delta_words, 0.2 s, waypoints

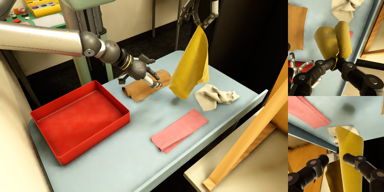R 45 517 608, 73 67 15, -20 0 98, 22, tips 0 -21 145, 23 102 129, 0 19 147, -23 103 129. L 199 312 670, 4 100 -6, 73 -7 -68, 0, tips 0 8 146, 23 -77 145, 0 -6 148, -23 -78 145. Base. Camera 714, -1 70 71, 100 2 0

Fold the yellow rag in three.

R left 1 near 2 tipaway 0 open 1t500501500i500500500m500500500r500500500 L left 1 near 2 tipaway 0t500488494i500500500m500518491r500500500 B500500500
